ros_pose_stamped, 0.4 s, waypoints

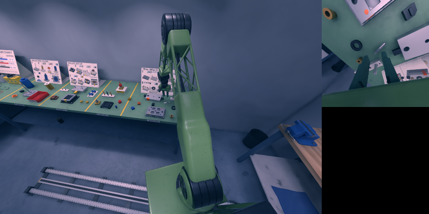R 846 -77 123, -5 -12 -99, 67 73 -12, 32. Base. Camera 18 176 858, 68 -16 -72, -23 -97 0
pose: {position: {x: 0.8455, y: -0.0774, z: 0.1226}, orientation: {x: -0.360, y: -0.931, z: 0.064, w: 0.002}}
gripper: {position: 0.0320}
base: {forward: 0.0000, left: 0.0000, turn_left: 0.000}

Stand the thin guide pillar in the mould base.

pose: {position: {x: 0.8555, y: -0.0846, z: 0.0965}, orientation: {x: -0.535, y: -0.831, z: 0.143, w: -0.045}}
base: {forward: 0.0001, left: 0.0000, turn_left: 0.000}
